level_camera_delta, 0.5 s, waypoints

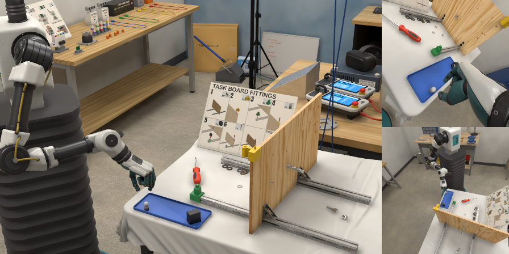R -199 1002 1588, 0 100 0, 100 0 -5, 16, tips 15 25 125, 15 68 125, 6 43 74, -10 40 66, -21 39 59. Base. Camera 1853, -1 44 90, 100 3 0

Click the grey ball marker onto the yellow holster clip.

R502527501500500500501t500499499i500500500m500500500r500500499l500500500 B500500500
